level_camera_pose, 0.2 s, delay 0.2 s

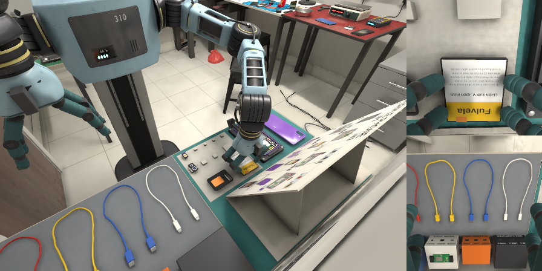R -255 250 245, 0 100 0, 83 0 56, 112, tips 19 -66 131, 19 66 131, -19 66 131, -19 -66 131. L 115 521 387, 0 100 1, 85 0 53, 52, tips 19 34 117, 19 -35 117, -19 -34 117, -19 34 117. Base. Camera 1297, -2 71 70, 100 3 0
R436563311500600500583500556112t500500500i500500500m500500500r500500500 L529630347500600501585500553052t500500500i500500500m500500500r500500500 B500500500

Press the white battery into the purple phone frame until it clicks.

L529631347500600500585500553041t500494495i500503498m500506495r500493495
